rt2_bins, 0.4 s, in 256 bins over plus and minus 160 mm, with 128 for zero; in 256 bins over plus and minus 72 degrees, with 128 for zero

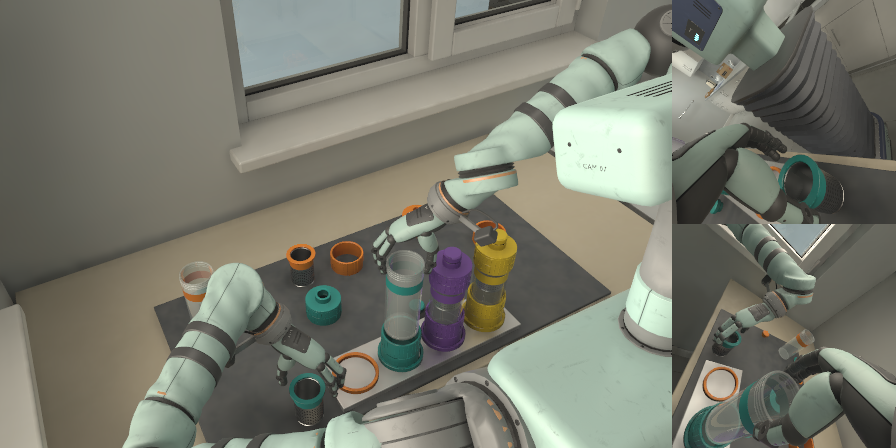R 369 50 233, 1 0 -100, 52 86 1, 52, tips 13 8 104, 18 73 105, 3 73 106. L 340 237 90, 0 0 -100, 63 78 0, 69, tips 13 1 105, 18 -81 106, 4 -80 105. Base. Camera -180 427 886, 69 -33 -65, -45 -89 -3

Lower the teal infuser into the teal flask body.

0 128 128 107 128 128 128 136 128 128 128 128 128 128 128 128 128 128 129 122 129 128 128 80 128 124 128 128 132 128 128 133 128 128 128 128
